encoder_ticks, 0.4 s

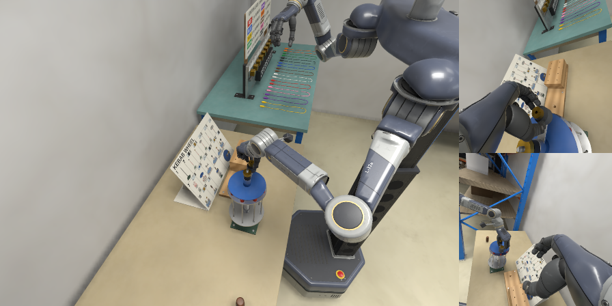R joints 85 67 -34 108 116 -102 -1, 332 -291 1371, 0 42 -91, 79 55 26, 56, tips 15 11 124, 24 82 125, 7 82 126, -10 40 66, -21 39 60. L joints 48 61 -95 97 72 -54 -19, 450 65 1054, -1 0 -100, -40 92 1, 31, tips 15 -24 124, 23 -70 125, 6 -70 126, -10 -41 65, -21 -40 58. Torso joints 780. Base. Camera 474 711 1753, 7 -71 -71, -100 -6 -4
3012,2812,1662,3282,3373,889,2036,56,15,11,124,24,82,125,7,82,126,-10,40,66,-21,39,60,2592,2744,965,3154,2871,1435,1828,31,15,-24,124,23,-70,125,6,-70,126,-10,-41,65,-21,-40,58,780,0,0,2048

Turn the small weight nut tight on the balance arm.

3012,2812,1662,3281,3373,889,2035,56,15,11,124,24,82,125,7,83,126,-10,40,66,-21,39,60,2576,2599,969,3285,2347,1256,2500,31,16,-25,124,23,-70,125,6,-70,126,-10,-40,66,-21,-39,60,780,0,0,2048
